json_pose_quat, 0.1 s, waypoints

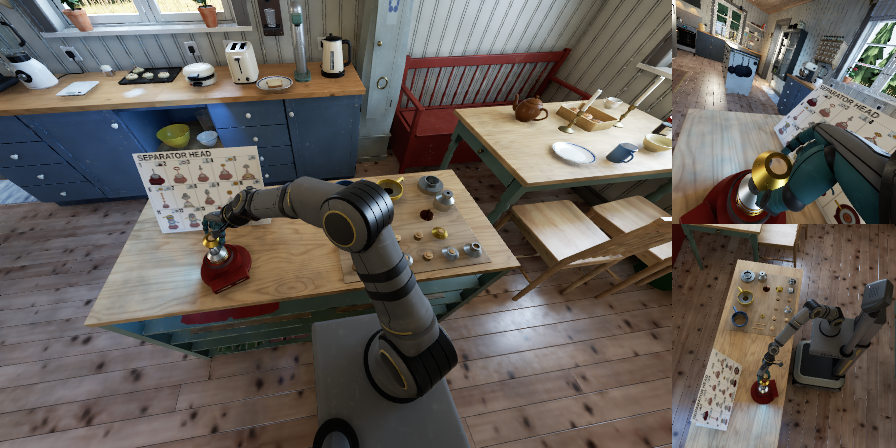R 437 450 180, -20 39 -90, 73 67 13, 35, tips 13 6 104, 13 71 105, 5 37 59. Base. Head -8 52. Camera 14 149 725, 61 -9 -79, -15 -99 0
{"arm": {"position": [0.437, 0.450, 0.180], "rotation": [0.172, -0.382, -0.896, -0.146], "gripper": 0.035, "thumb": [0.013, 0.006, 0.104], "index": [0.013, 0.071, 0.105], "middle": [0.005, 0.037, 0.059]}, "base": [0.000, 0.000, 0.000], "head": [-0.148, 0.908]}

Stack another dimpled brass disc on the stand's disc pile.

{"arm": {"position": [0.442, 0.480, 0.160], "rotation": [0.180, -0.408, -0.885, -0.133], "gripper": 0.032, "thumb": [0.012, 0.009, 0.104], "index": [0.013, 0.069, 0.105]}}
